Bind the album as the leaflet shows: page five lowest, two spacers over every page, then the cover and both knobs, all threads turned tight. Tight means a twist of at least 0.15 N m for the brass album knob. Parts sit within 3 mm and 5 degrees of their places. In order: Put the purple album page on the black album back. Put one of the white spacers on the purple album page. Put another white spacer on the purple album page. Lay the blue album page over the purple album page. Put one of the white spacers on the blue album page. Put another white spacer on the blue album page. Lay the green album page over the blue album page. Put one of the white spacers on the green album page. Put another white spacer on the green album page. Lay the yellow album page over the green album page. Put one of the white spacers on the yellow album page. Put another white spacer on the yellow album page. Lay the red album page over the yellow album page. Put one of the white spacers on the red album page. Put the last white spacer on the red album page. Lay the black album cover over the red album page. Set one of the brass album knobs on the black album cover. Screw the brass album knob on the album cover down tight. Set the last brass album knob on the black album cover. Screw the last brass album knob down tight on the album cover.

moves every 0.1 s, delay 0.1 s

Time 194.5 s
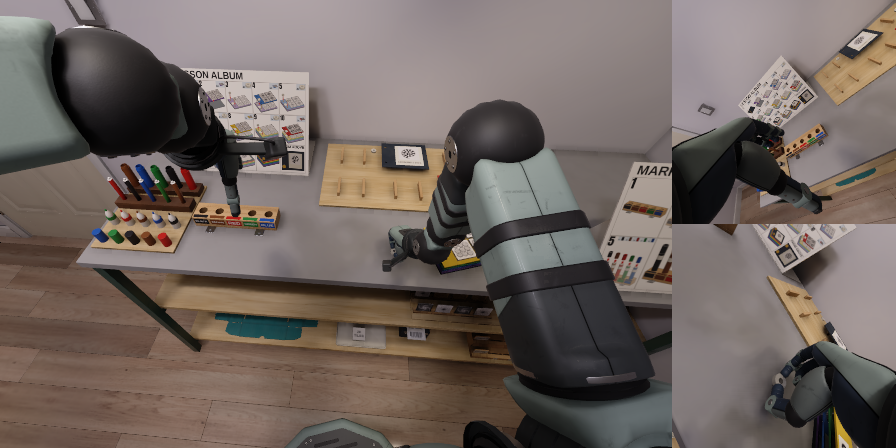C551 R536659359499600506479493598005t514525590i515551591m506536555r492532549e540547313 L462577329500600500522500402080t513510603i518411604m503411605r489410602e430509250

R513469506
R528473512498500500500
R540480517497500500500
R542488519497500499500
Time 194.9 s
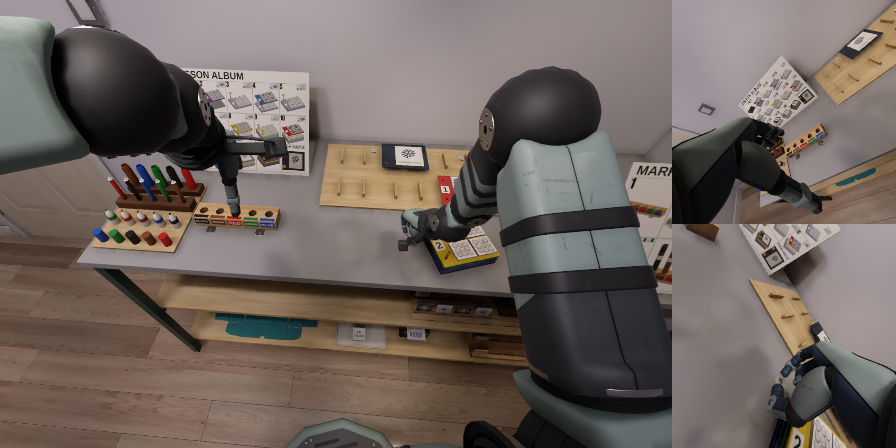C551 R548648364499600503479497598005t514525590i515551591m506536555r492532549e549539310 L462577329500600500522500402080t513510603i518411604m503411605r489410602e430509251

R540495518497500499500
R533498514
R523499510499500500500
R512499504
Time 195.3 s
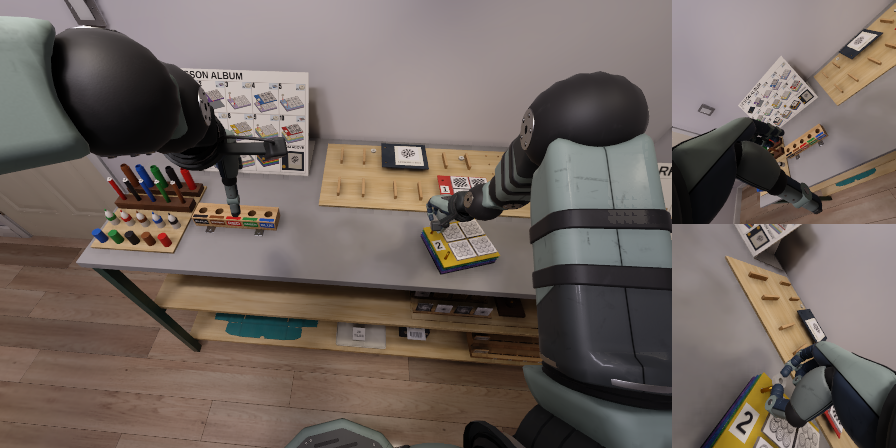C551 R562647371499600500479500598005t514525590i515551591m506536555r492532549e557542311 L462577329500600500522500402080t513510603i518411604m503411605r489410602e429509251

hold
hold
hold
hold
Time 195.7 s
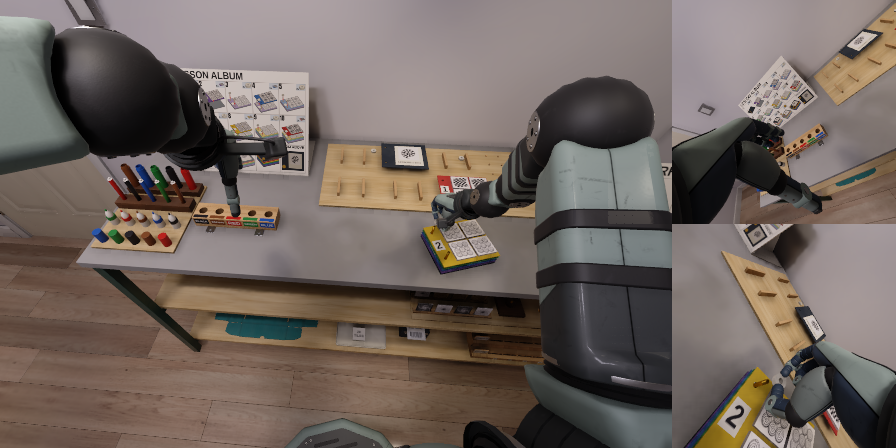C551 R563647371500600500479500598005t514525590i515551591m506536555r492532549e558542311 L462577329500600500522500402080t513510603i518411604m503411605r489410602e429509251

hold
R496499497502499500500e494501501
R493499494503498500500
R494501495502498500500
R497503498
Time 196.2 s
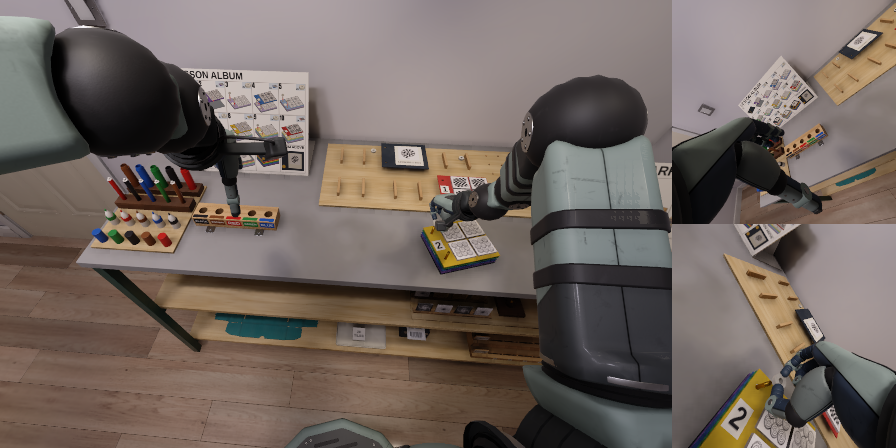C551 R562647370499600502477498597005t514525590i515551591m506536555r492532549e556542311 L462577329500600500522500402080t513510603i518411604m503411605r489410602e429509251

R499506499
R500507499
R500508498
R500510498
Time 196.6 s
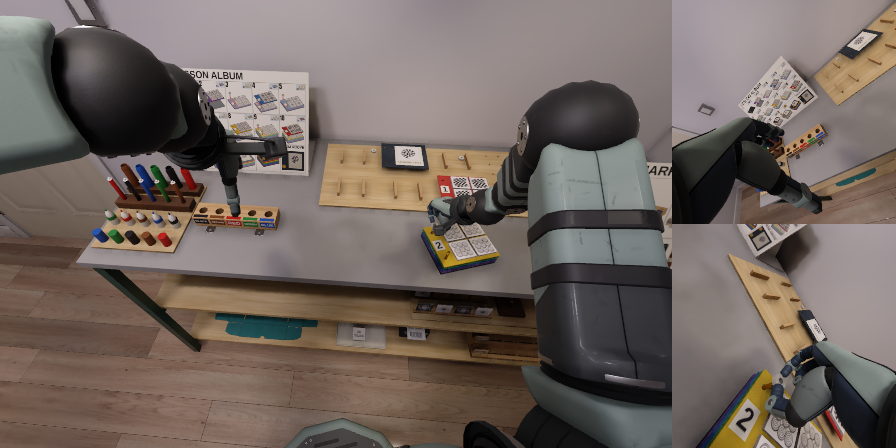C551 R561650370499600502477497597005t514525590i515551591m506536555r492532549e557545312 L462577329500600500522500402080t513510603i518411604m503411605r489410602e429509251

R500510499
R500510499
R499508499
R499506499
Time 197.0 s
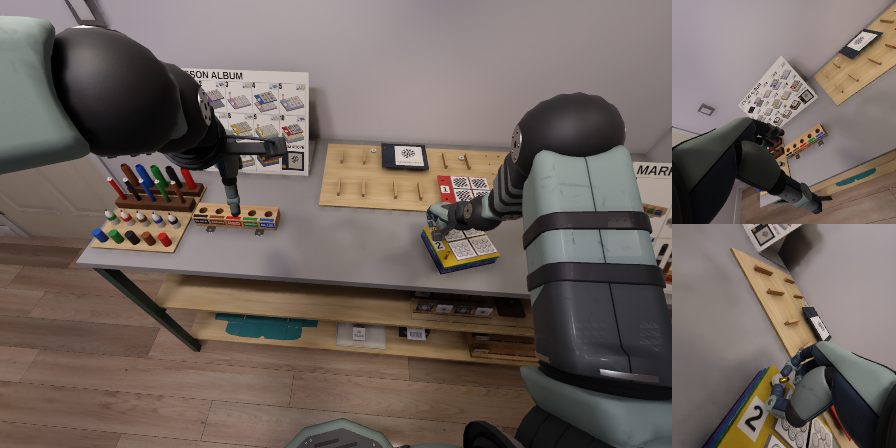C551 R562655370499600502477498597005t514525590i515551591m506536555r492532549e557548314 L462577329500600500522500402080t513510603i518411604m503411605r489410602e429509251

hold
hold
hold
Rt500501499i500498499
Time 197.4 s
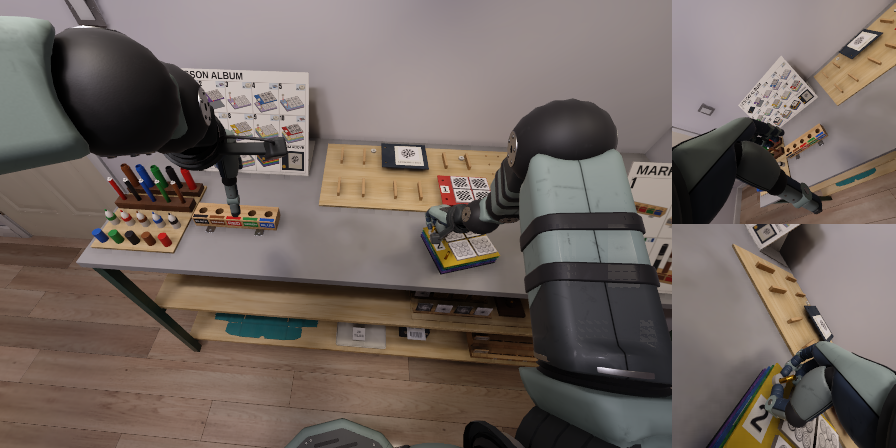C551 R561656370499600503477497597005t514525590i515551591m506536555r492532549e557549314 L462577329500600500522500402080t513510603i518411604m503411605r489410602e429509251

Rt500499500i500499500
Ri500501500
Rt500499500
Rt500499500i500502500
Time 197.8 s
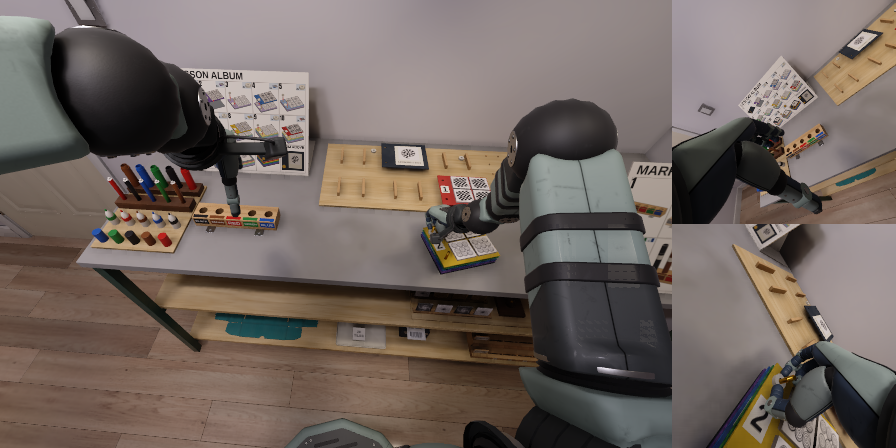C551 R561656370499600502477497597007t514524590i515552591m506536555r492532549e557549314 L462577329500600500522500402080t513510603i518411604m503411605r489410602e429509251

Rt500498500
Rt499495500i499505500
Ri499506500m500500504r500501503
Rt500498500m500500505r500501504
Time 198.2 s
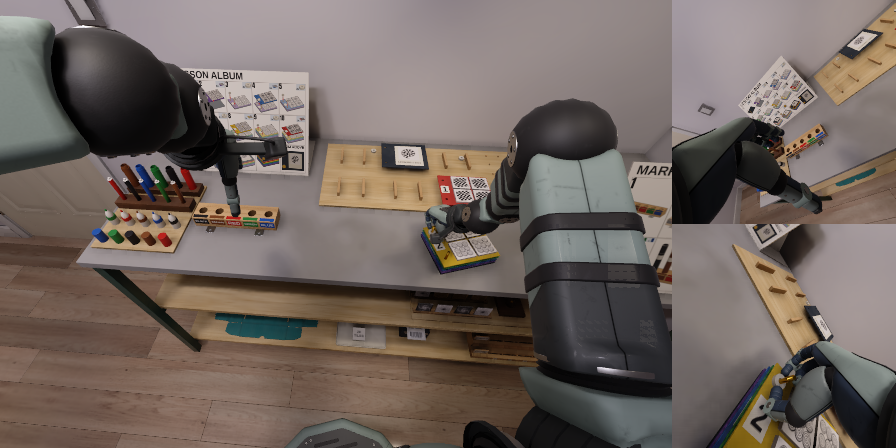C551 R561656370499600502477497597013t514521590i515555591m506536555r492532549e557549314 L462577329500600500522500402080t513510603i518411604m503411605r489410602e429509251

Rm500500505r500501504
Rm500500504r500501503
hold
hold
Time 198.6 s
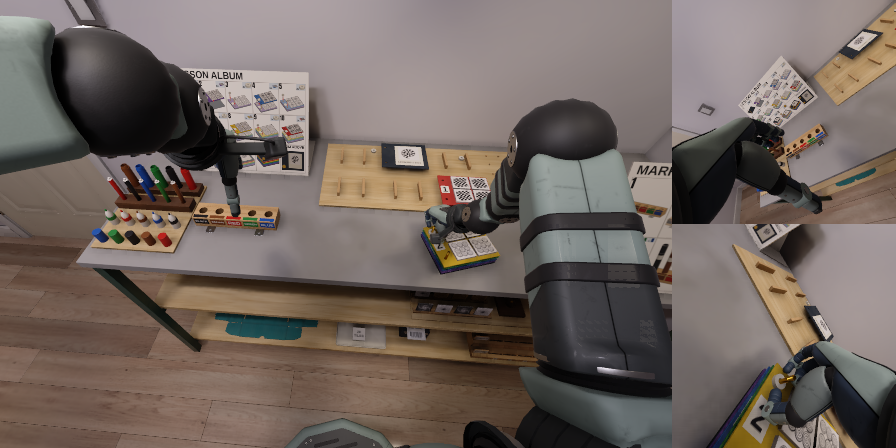C551 R561656370499600502477497597015t514520590i514559591m506536561r492534554e557549314 L462577329500600500522500402080t513510603i518411604m503411605r489410602e429509251

R500490499t500498500i500503500r500500501
R500479499
R499471499
R499468499
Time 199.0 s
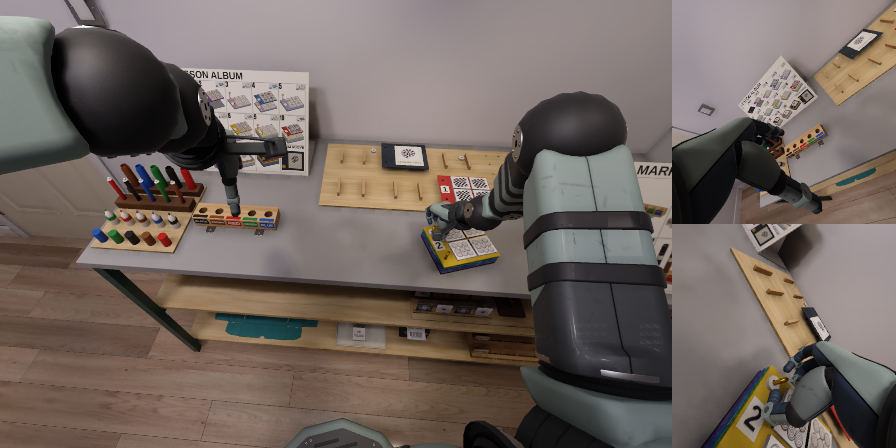C552 R561650370499600502477497597018t514518590i514561592m506536562r492534555e557543311 L462577329500600500522500402080t513510603i518411604m503411605r489410602e429509250

R499468499
R499471499
R500476500
R500482499
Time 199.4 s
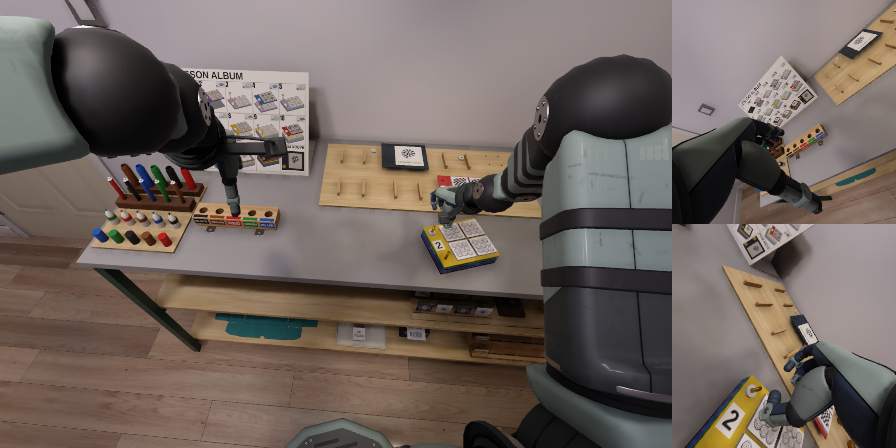C551 R562636370500600503477497597018t514518590i514562592m506536562r492534555e556534307 L462577329500600500522500402080t513510603i518411604m503411605r489410602e429509251

R499489499
hold
R500499499
hold
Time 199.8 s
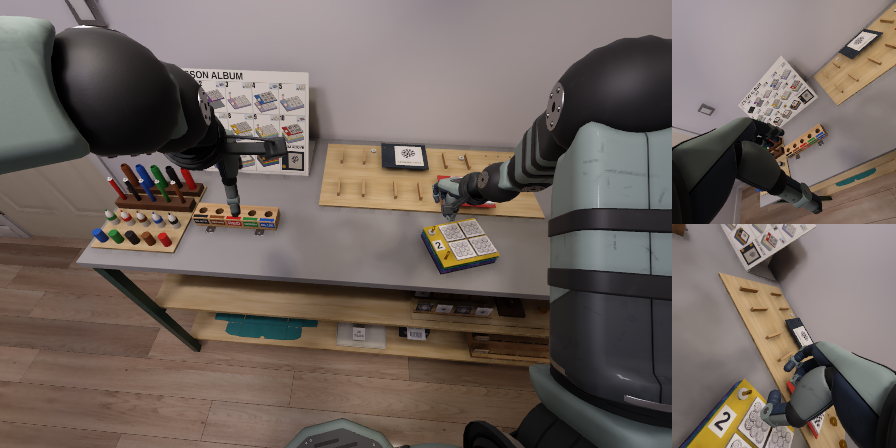C551 R561633370499600502477498597018t514518590i514562592m506536562r492534555e556532305 L462577329500600500522500402080t513510603i518411604m503411605r489410602e429509251

hold
B505495500
B514487500
B524478500
B532471500
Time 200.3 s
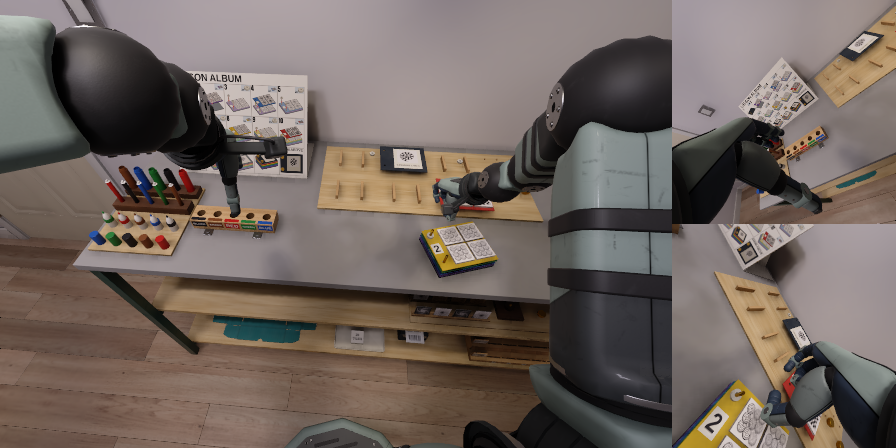C551 R562633372500600503477497597018t514518590i514562592m506536562r492534555e557533308 L462576330501600501522501402080t513510603i518411604m503411605r489410602e431510254

B539465500
B543460500
B545459500
B544460501
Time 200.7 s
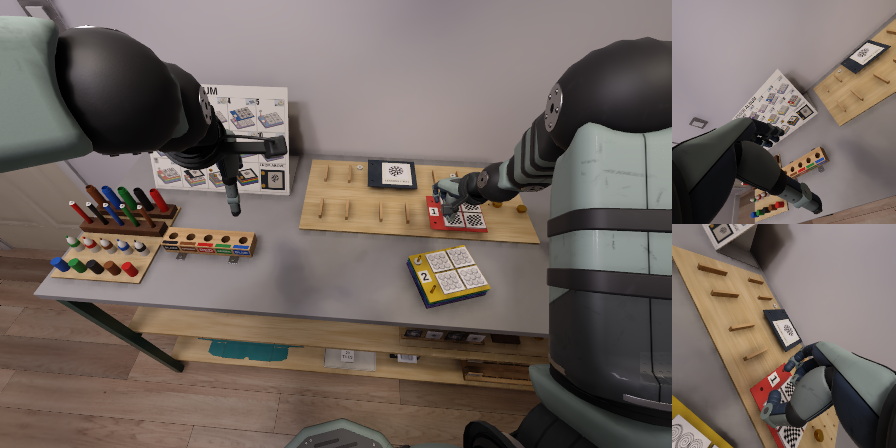C552 R561634370499600502477498597018t514518590i514562592m506536562r492534555e555533305 L462577330500600500522500402080t513510603i518411604m503411605r489410602e429509251

B541463501
B536467500
B529474500
B520481500
